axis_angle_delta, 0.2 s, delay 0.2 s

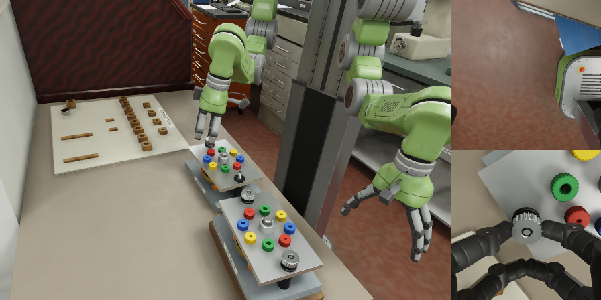R 471 7 95, 15 -11 -98, 61 80 0, 21, tips 18 -17 146, 18 19 146, -18 5 141, -18 -5 141. L 358 467 72, 0 0 -100, 0 -100 0, 126, tips 18 74 147, 18 -74 147, -18 -74 147, -18 74 147. Base. Camera 914 590 520, -57 -63 -53, -77 64 7

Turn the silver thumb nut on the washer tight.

right position: -0.8 -0.7 0.1; rotation: 0.00 0.00 -1.00 37.7; gripper: 0.5; thumb: 0.0 3.1 -1.8; index: 0.0 -4.5 -3.0; middle: 0.0 -2.8 -1.9; ring: 0.0 2.8 -2.0
left position: 0.0 0.0 0.0
base: 0.0 0.0 0.0
